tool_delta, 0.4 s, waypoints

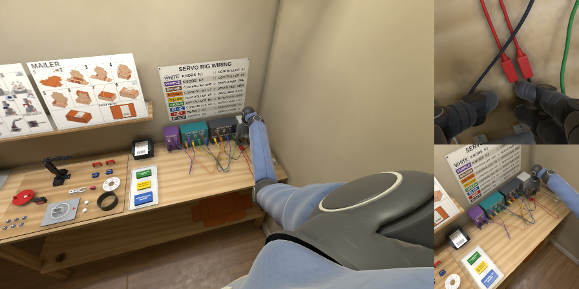R 178 918 931, 1 99 11, -99 -1 13, 19, tips 0 -22 177, 15 20 178, -15 20 178. Base. Head -34 45. Camera 944, 0 71 70, 100 0 0

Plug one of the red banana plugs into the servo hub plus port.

R494479502500500502499t500500500i500501500m500500500 E501500
